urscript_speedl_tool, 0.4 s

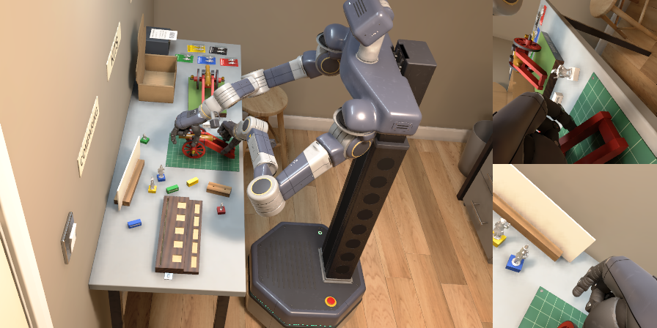R -69 1226 1372, -6 100 0, -100 -6 1, 30, tips 15 16 125, 15 79 126, 7 44 75, -10 40 66, -21 39 59. L 67 1281 1430, -49 87 -1, 1 0 -100, 26, tips 17 -18 124, 17 -73 125, 7 -45 63, -10 -43 56, -22 -42 51. Base. Camera 2138, 8 69 72, 99 -12 0

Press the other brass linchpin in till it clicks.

speedl(in_tool([-0.107, 0.003, -0.060, 0.00, 0.00, 0.00]), a=5) # right
rq_move(171) # right
set_thumb([0.000, -0.003, 0.000]) # right
set_index([0.000, 0.000, 0.000]) # right
set_middle([0.000, 0.000, 0.000]) # right
set_ring([0.000, 0.000, 0.000]) # right
set_little([0.000, 0.000, 0.000]) # right
speedl(in_tool([0.001, 0.000, -0.001, 0.00, 0.00, 0.00]), a=5) # left
rq_move(227) # left
set_thumb([0.000, 0.000, 0.000]) # left
set_index([0.000, 0.000, 0.000]) # left
set_middle([0.000, 0.000, 0.000]) # left
set_ring([0.000, 0.000, 0.000]) # left
set_little([0.000, 0.000, 0.000]) # left
set_base([0.000, 0.000, 0.000])
